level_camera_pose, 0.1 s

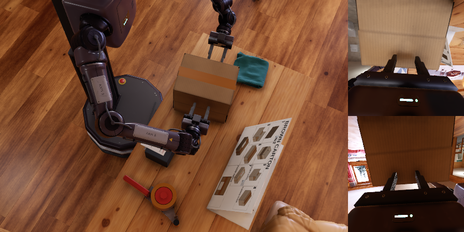R 121 1462 717, 29 23 93, -95 0 30, 50. L 194 1461 963, -28 23 -93, 96 0 -29, 50. Base. Camera 1624, 0 91 42, 100 0 0
R530865429529523593405500530050 L548865491472523407596500471050 B500500500

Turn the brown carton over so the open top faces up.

R531869429530513595405501530050 L549869490471513405596500471050
